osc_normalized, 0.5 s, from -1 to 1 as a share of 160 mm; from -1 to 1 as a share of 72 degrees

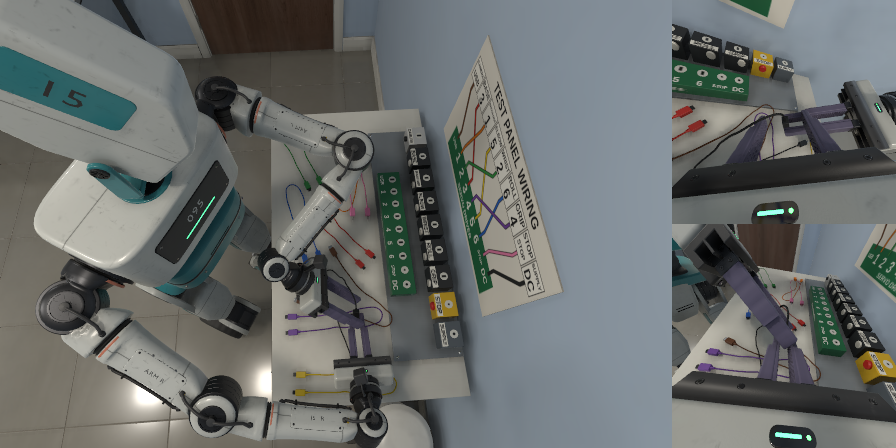R 511 -14 121, -42 76 -50, 87 49 0, 15. L 501 3 136, 79 3 -61, 42 -76 50, 65. Base. Camera 503 -131 1069, -15 33 -93, 90 43 1

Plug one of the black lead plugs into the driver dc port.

[0.000, 0.000, 0.000, 0.000, 0.000, 0.000, 1.00, 0.000, 0.000, -0.002, 0.000, 0.000, 0.000, 1.00, 0.000, 0.000, 0.000]
